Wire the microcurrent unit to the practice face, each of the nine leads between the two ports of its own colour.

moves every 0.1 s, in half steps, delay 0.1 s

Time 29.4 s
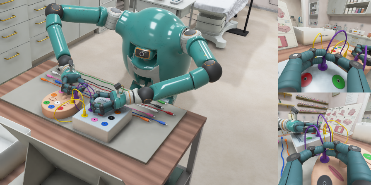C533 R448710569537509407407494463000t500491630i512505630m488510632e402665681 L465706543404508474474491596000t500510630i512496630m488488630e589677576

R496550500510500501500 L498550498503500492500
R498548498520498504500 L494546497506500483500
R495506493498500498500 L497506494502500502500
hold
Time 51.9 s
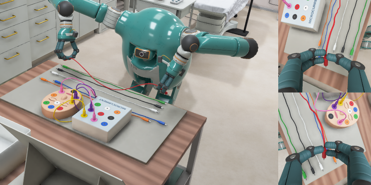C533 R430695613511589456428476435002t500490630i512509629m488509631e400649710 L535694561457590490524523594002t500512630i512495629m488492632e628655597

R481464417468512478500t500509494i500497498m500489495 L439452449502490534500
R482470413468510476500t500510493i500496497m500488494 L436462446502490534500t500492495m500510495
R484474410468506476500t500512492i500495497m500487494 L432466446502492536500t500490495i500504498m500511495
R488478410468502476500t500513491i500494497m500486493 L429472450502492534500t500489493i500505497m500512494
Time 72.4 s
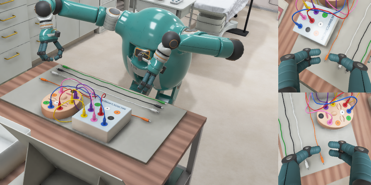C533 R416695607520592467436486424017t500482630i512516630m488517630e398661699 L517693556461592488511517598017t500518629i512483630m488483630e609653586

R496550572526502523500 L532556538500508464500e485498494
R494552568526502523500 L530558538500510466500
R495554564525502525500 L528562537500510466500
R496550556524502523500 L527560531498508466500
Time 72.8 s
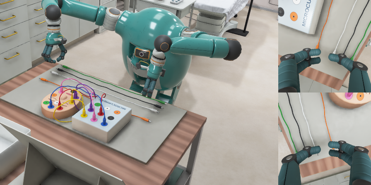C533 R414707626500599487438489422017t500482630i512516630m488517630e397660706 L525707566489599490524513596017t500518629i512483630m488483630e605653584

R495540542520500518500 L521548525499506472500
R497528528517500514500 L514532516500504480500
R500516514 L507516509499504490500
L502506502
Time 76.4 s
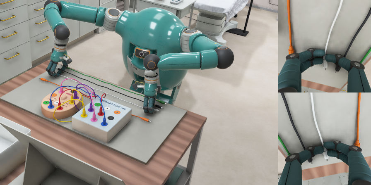C533 R413729635487599500442492419002t500490628i512506629m488513630e396666705 L530730571507599489529508595001t500509626i512493628m488490629e599661580

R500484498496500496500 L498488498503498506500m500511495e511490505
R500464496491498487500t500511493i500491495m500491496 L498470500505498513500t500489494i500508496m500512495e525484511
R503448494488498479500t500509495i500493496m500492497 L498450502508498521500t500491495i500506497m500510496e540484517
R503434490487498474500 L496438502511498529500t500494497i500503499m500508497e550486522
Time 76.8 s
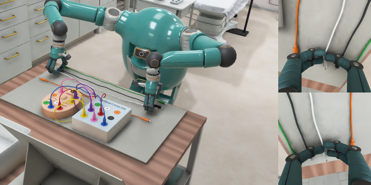C533 R413724634494600496442493419001t500490629i512505630m488512629e396664707 L529726571501600492528508596000t500508628i512494629m488490630e602659581

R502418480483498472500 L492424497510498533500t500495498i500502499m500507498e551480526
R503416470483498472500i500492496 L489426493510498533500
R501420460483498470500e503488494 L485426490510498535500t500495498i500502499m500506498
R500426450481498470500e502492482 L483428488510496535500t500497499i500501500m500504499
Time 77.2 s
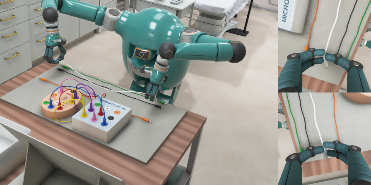C533 R415705627518597482442496419001t500490629i512505630m488512630e397661711 L526708570473596500524507597000t500509629i512493630m488491631e615655587

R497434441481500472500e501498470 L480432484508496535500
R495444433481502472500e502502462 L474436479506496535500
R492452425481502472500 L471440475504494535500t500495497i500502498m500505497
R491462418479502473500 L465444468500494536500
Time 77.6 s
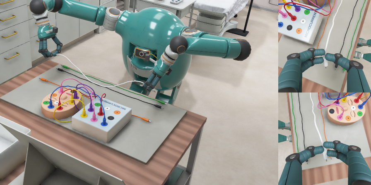C533 R414693615536589471441497419001t500490629i512505630m488511630e397660705 L521695566451587503519508598001t500510630i512493631m488491631e618654590

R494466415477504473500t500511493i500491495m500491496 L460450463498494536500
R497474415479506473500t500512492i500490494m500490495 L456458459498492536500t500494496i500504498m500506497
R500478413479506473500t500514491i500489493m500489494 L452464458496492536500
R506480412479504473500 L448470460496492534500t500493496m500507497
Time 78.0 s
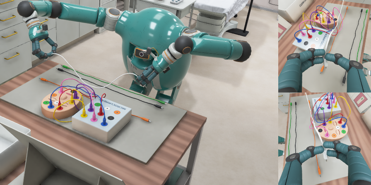C533 R414686596551574456438497422001t500490629i512505630m488511630e399664692 L512683557430571498511513599000t500510630i512493630m488491631e619656590

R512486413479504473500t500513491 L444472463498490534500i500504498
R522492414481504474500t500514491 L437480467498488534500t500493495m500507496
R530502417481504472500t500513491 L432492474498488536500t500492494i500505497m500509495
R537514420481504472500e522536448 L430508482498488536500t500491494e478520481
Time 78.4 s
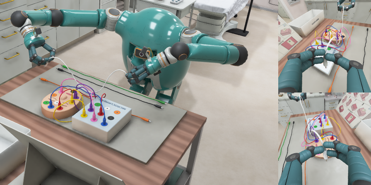C533 R418682576564555446436499423001t500490629i512505630m488511630e403670678 L498678549415551491499516599000t500509630i512494630m488491631e616659587

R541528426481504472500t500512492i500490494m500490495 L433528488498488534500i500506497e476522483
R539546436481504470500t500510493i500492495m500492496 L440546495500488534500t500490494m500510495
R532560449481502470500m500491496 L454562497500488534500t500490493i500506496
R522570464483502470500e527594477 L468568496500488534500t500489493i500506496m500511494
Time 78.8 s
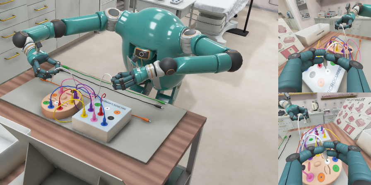C533 R427690561572531438434503425001t500490629i512505630m488511630e408680668 L484685547406528483487515598000t500509630i512495630m488491631e610665583

R514564479485502472500m500492496e528592483 L480562498502488532500
R507552491488502479500 L490548501501492526500t500493495i500503498m500508496
R502532496489500487500 L496528498500494518500
R502516498495500493500 L500516498
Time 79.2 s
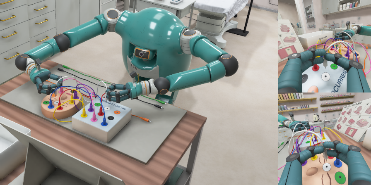C533 R429702557575510435434507425001t500490629i512505630m488511630e415699663 L481697547403507476477509597000t500509630i512494630m488491631e606671581

L500504498500498502500
L500500500
hold
hold
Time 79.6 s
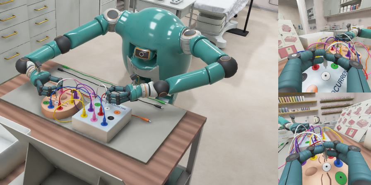C533 R430702557575508435434507425001t500490629i512505630m488511630e415700663 L481697547403506475476509597000t500509630i512494630m488491631e606671580

R500508502500500498500 L502506500498500496500
R500516504498500496500 L504514502497500492500
R500522502499500494500 L504518502495502491500
R500520502499498494500e513520493 L504518500495502491500
R500520500 L502520500
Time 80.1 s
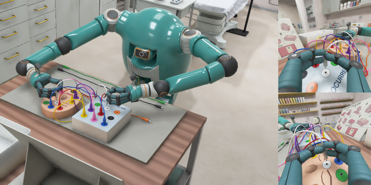C533 R429706557576506435435509425001t500490629i512505630m488511630e416703663 L481700547404510476477513596000t500509630i512494630m488491631e606670581

R500520500500500498500 L500518500
R500516500 L500518500
R500516500 L500514500
Rt500511493i500491495m500491496 L500514500500500498500t500492495i500505497
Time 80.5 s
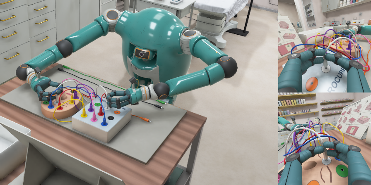C533 R430709557576504435435510424001t500490629i512505630m488512630e417705662 L481703547404511476477514596000t500509630i512494630m488491631e606672580

Rt500512492i500490494m500490495 Lt500491494i500506497m500510495
Rt500514491i500489493m500489494 Lt500489493i500507496m500511494
Rt500514490i500488493m500488494 Lt500488492i500508495m500512494
Lt500487491m500513493
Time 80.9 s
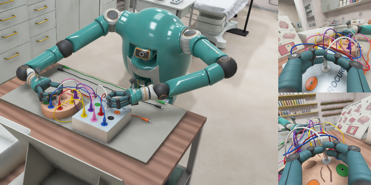C533 R430709557576504435435509424001t500490629i512505630m488512630e418705662 L481704547404511475477515596000t500509630i512495630m488490631e605672580

R498512498 L500512498t500485490i500509494m500514492
R498518498 L500518498
R500526498 L500528498i500510494m500515492
R500532500 L500534498
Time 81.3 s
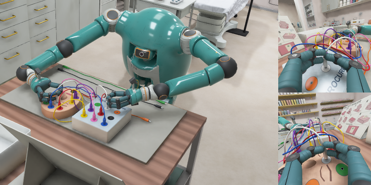C533 R430710557576504435435509424000t500490630i512504630m488511630e418705662 L481705547404511475477515596000t500508630i512495630m488490631e605673580

R498542500 L500542498502500500500
R496548500500500498500 L502548498502500502500
R496552498500500498500 L504554496
R498550498508500505500 L498550496505500489500
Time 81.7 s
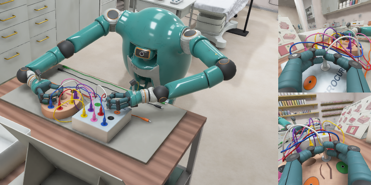C533 R430712557576500435435508424001t500490630i512505631m488511631e420706660 L482706547403507475476515596000t500508630i512495630m488490632e605676580

R500544496515500512500 L496544496506500481500
R498524496511500505500 L498524498505500489500
R496506498502500498500t500514490 L500508498504500498500t500487490m500515492
R496502500t500508494i500496496m500493496 L500502498t500493493i500503496m500509494
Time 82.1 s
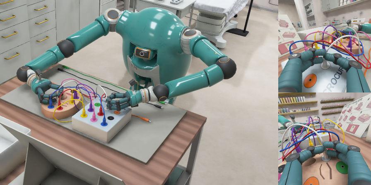C533 R430712557576506435435509424001t500490630i512504631m488512631e419705661 L481706547404512475477515596000t500508630i512495630m488490632e605673580

R498500500500500498500t500498499i500506499m500501499 L500500498t500503498i500494499m500499497
Rt500493500i500512500m500505500 Lt500509500i500489501m500494499
R500500500t500492500i500512500m500506500 L500500500t500509500i500489501m500493499
Rt500493500i500508500 Lt500509501m500494500
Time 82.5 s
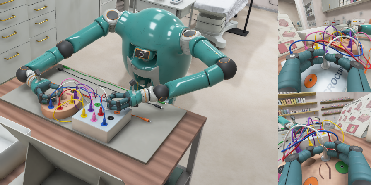C533 R429712557576505435435510424006t500488629i512509630m488513630e418706662 L481706547404512475477514596005t500511629i512490629m488489630e605673580

Rt500497500i500503500m500502500 Lt500503500i500497500m500497500
hold
R498500502t500501500 L502500500t500499500
R491498509502500502500 L512498503500502496500
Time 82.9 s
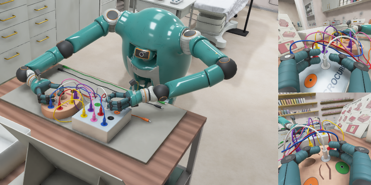C533 R430711557576505435435510424018t500482630i512517630m488517630e418706662 L482706547404512475477514596018t500519629i512483630m488483630e605673580

R482492516505498507500 L521494506499504492500
R475484521511496511500 L531484510498506486500
R471468521516496516500 L533470510498508478500
R476446519522494523500 L532448506497510470500e538494518
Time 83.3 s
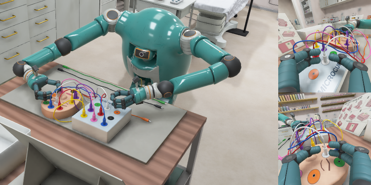C533 R425709561577513437436510424017t500482629i512517630m488517630e416703663 L487703548404519478481517597018t500518629i512483630m488483630e610671582

R479426522527494527500 L529430507498512466500e525486513
R480418532527494527500 L531426508498512466500e513466510
R484428549527496527500e490452503 L532432518498512466500e503456510
R494444572525498529500e455442557 L541446529498510466500
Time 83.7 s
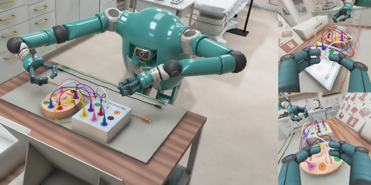C533 R421693567574539446437512423017t500482629i512517630m488517630e412686664 L493689550410542485494522597018t500518629i512483630m488483630e615667585

R502478593527500529500 L552470542500510464500
R508492612531502530500 L557486551500508464500
R512492608527502529500 L558490553498508464500
R515504600525502529500 L556506553498506462500e512468517
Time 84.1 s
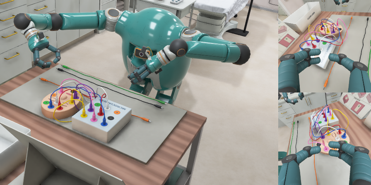C533 R421688587562564455434513426017t500482629i512517630m488517630e402676679 L505683560424564490507523597018t500518629i512483630m488483630e619659589

R513508598525502529500 L555512550500506464500
R511514598525502529500 L553522548500504464500
R509520596525502529500e491466565 L551532546500502462500
R509528596525502531500 L548540542500502462500
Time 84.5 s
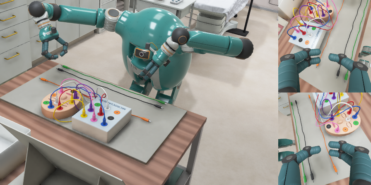C533 R423691612542585469429510431017t500482629i512517630m488517630e397667700 L519688572447584492517520597018t500518629i512483630m488483630e622653592

R508534593523500531500 L544546539500502464500
R504542591523498531500 L542550537500502464500
R502548587520496532500 L541554533498502462500
R503552585520496534500 L539558531498502462500
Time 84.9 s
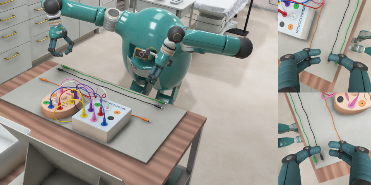C533 R424700632519597484427503431017t500482629i512517630m488517630e396663712 L529699580472596492523515596018t500518629i512483630m488483630e619653591

R501554581520496532500 L537560530496502463500
R500554572519494532500 L537562530496502463500
R501550561517492530500 L533558526498500466500
R501538544513492526500 L524548519497500472500e468504482
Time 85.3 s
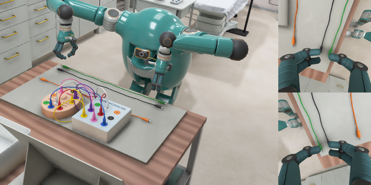C533 R423710647497600496430495429017t500482629i512517630m488517630e397662718 L537711586495599490528511596018t500518629i512483630m488483630e615654588

R501526530510494517500 L515534512496502479500e473500487
R500514516505498509500 L507518507
L502504502500500496500
hold
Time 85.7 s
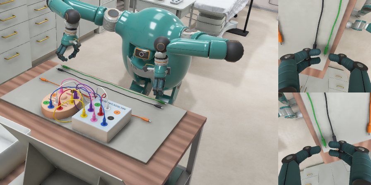C533 R423715653486599501433492426017t500482629i512517630m488517630e397663718 L540717588507599489529509595018t500518629i512483630m488483630e610654585

L500500500
R500506498 L500506500
R500524498 L500522500
R500540500 L500538500
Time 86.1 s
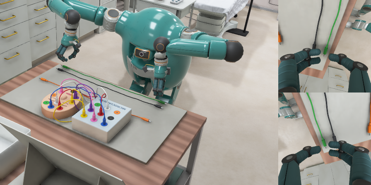C533 R423716653487599501433492426017t500482629i512517630m488517630e397663718 L540718589508599489529508595018t500518629i512483630m488483630e609655585

R500544500500502500500 L498544502500502500500
R500542500 L498542502
R500538500500502500500 L500538500500502502500
R500530500500502500500 L500532500
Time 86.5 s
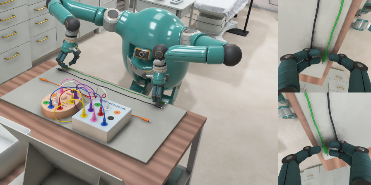C533 R423725653487599502432492427017t500482629i512517630m488517630e396666718 L540727589508599489530508595018t500518629i512483630m488483630e608658584

R502522500 L500524500
R500514500 L500516500
R500508498 Lm500500501
R498508498 Lt500501502i500501501m500501501
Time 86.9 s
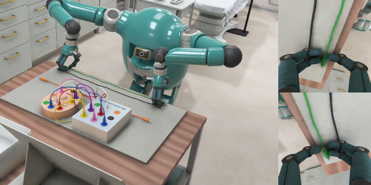C533 R423729653486599501432491427017t500483629i512517630m488517630e396667717 L540729589507599488530510595017t500517628i512483630m488483630e609660583

Rt500500501i500499501m500499500 L498514498
Rt500504501i500496501m500495500 Lt500497502i500504500m500505500
Li500505500
Ri500495500m500495500 Lm500505500
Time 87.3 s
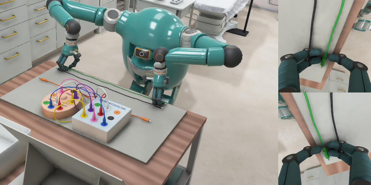C533 R423729653486599501432491427012t500485629i512514631m488514630e396667718 L540729589506599488531509595013t500516628i512485630m488486630e609660583

Rt500503500i500495500m500501500 Lt500498502i500504501m500502501
Ri500495500 Lt500498502i500504501m500499501
Rt500503500i500495500 Lt500502502i500504501m500498500
Rt500503501i500495500 L498516496500500498500i500505501
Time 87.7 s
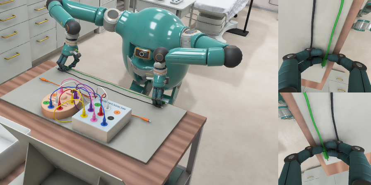C533 R423729653487599501432492427007t500487629i512510630m488514630e396667718 L540729589506599489531509595011t500515628i512487630m488488631e609660583

Rt500503501m500501500
Rt500503501i500496501 Li500505500
Rt500498501i500496501
Ri500495500 Lt500497500i500501499m500502499
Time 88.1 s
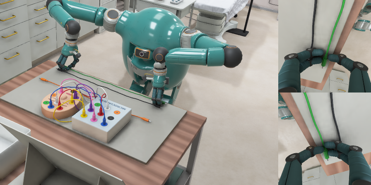C533 R423729653487599501432492427004t500489629i512506630m488515631e396667718 L540729589506599488531509595011t500517628i512490630m488486630e609660583

Ri500495500 Lt500494498i500504498m500506497
Ri500495500 Lt500490497i500507497m500509496
hold
Rt500503499i500498499m500498499 Lt500493499
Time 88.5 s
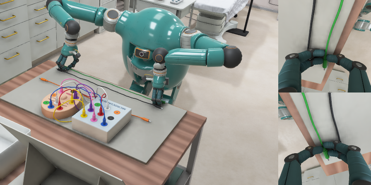C533 R423729652487599501432491428005t500488629i512504630m488515630e396667718 L540730589507599489531509595002t500511625i512493627m488490629e608661583

Rt500507496i500495497m500494497 Li500505499m500506497
Rt500511494i500493495m500491496 Lt500494498
Ri500492496 Lt500494498i500506499m500507497
hold
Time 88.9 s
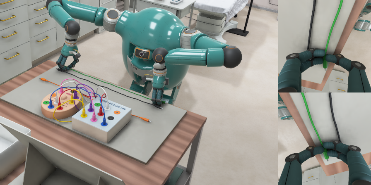C533 R423729652487599501432492428001t500490628i512504629m488513629e396667718 L540730589507599489531509595002t500511625i512494627m488490629e609661583

hold
R502498500500500498500t500511494i500490495m500492496 L500502500500500500500t500492497i500507498m500509496
R502488500498500496500t500512492i500489494m500490495 L500492502500498502500t500490496i500508497m500510495
R502470498495500489500t500512492i500488493 L500474502499496510500t500490495i500508496m500511495
